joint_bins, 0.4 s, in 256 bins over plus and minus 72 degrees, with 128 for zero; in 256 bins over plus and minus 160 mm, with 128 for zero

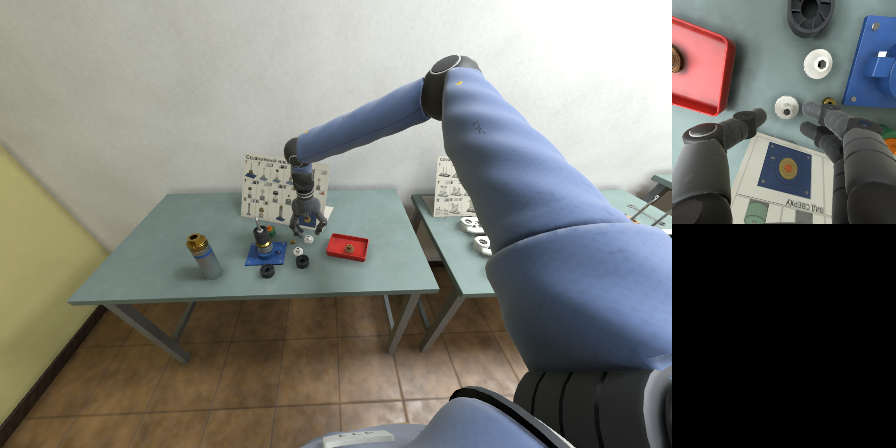R joints 105 21 -125 90 -61 14 82, 834 -109 56, -1 0 -100, 24 97 0, 45, tips 0 -35 176, 15 33 178, -15 33 178. Torso joints 642. Base. Head -16 41. Camera 139 -28 705, 72 -21 -66, -28 -96 0

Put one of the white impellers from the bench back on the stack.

127 127 126 127 131 127 128 51 128 133 128 128 122 128 128 122 128 128 128 128 128 128 128
